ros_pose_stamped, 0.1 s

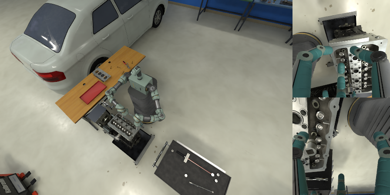R 460 71 994, -13 8 -99, -96 25 14, 142, tips 0 -82 146, 71 41 147, -71 41 147. L 517 290 1012, 18 0 -98, 92 35 17, 44, tips 0 30 147, 26 -15 146, -26 -15 147. Base. Camera 748 730 2515, -36 -34 -87, -57 82 -9
right_pose: {position: {x: 0.4601, y: 0.0707, z: 0.9941}, orientation: {x: 0.607, y: -0.791, z: -0.072, w: 0.025}}
right_gripper: {position: 0.1421}
right_thumb: {thumb_x: 0.0000, thumb_y: -0.0822, thumb_z: 0.1463}
right_index: {index_x: 0.0711, index_y: 0.0409, index_z: 0.1471}
right_middle: {middle_x: -0.0712, middle_y: 0.0412, middle_z: 0.1470}
left_pose: {position: {x: 0.5167, y: 0.2899, z: 1.0117}, orientation: {x: 0.569, y: 0.817, z: 0.051, w: 0.072}}
left_gripper: {position: 0.0441}
left_thumb: {thumb_x: 0.0000, thumb_y: 0.0302, thumb_z: 0.1470}
left_index: {index_x: 0.0260, index_y: -0.0149, index_z: 0.1461}
left_middle: {middle_x: -0.0259, middle_y: -0.0152, middle_z: 0.1466}
base: {forward: 0.0000, left: 0.0000, turn_left: 0.000}

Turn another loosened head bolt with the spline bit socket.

right_pose: {position: {x: 0.4574, y: 0.0994, z: 0.9937}, orientation: {x: 0.607, y: -0.791, z: -0.070, w: 0.024}}
right_thumb: {thumb_x: 0.0000, thumb_y: -0.0819, thumb_z: 0.1467}
right_index: {index_x: 0.0703, index_y: 0.0405, index_z: 0.1471}
left_pose: {position: {x: 0.5163, y: 0.2908, z: 1.0117}, orientation: {x: 0.569, y: 0.817, z: 0.051, w: 0.072}}
left_gripper: {position: 0.0445}
left_index: {index_x: 0.0267, index_y: -0.0152, index_z: 0.1458}
left_middle: {middle_x: -0.0258, middle_y: -0.0157, middle_z: 0.1459}
base: {forward: 0.0001, left: -0.0002, turn_left: 0.000}
